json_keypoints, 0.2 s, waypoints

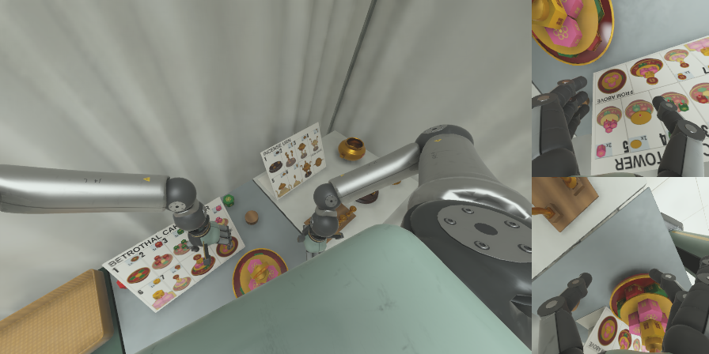R 242 -270 172, 1 0 -100, -95 31 -1, 83, tips 0 -51 145, 23 103 129, 0 49 147, -23 102 129. L 380 54 244, 0 0 -100, 18 98 0, 94, tips 0 57 145, 23 -54 147, 0 -55 147, -23 -55 147. Base. Camera 123 -33 884, 56 -26 -79, -42 -91 0
{"right": {"points": [241.1, -270.5, 291.7, 290.9, -286.1, 172.0, 192.8, -254.2, 171.5], "thumb": [0.0, -51.4, 145.1], "index": [23.0, 102.8, 128.8], "middle": [0.0, 49.5, 146.7], "ring": [-23.0, 102.4, 129.0]}, "left": {"points": [380.8, 53.9, 364.0, 390.6, 110.3, 244.0, 370.4, -2.3, 244.1], "thumb": [0.0, 56.9, 145.0], "index": [23.0, -54.3, 146.8], "middle": [0.0, -55.2, 147.0], "ring": [-23.0, -54.5, 146.9]}, "base": [0.0, 0.0, 0.000]}

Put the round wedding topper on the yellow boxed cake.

{"right": {"points": [240.3, -271.3, 291.5, 291.1, -286.6, 172.0, 192.4, -254.3, 171.0], "thumb": [0.0, -52.0, 145.0], "index": [23.0, 102.8, 128.7], "middle": [0.0, 49.7, 146.6], "ring": [-23.0, 102.4, 128.9]}, "left": {"points": [382.8, 55.0, 364.0, 393.2, 111.0, 244.0, 373.1, -1.1, 244.0], "thumb": [0.0, 56.7, 145.0], "index": [23.0, -54.5, 147.0], "middle": [0.0, -55.7, 147.0], "ring": [-23.0, -54.7, 147.2]}, "base": [-0.4, -0.2, 0.000]}
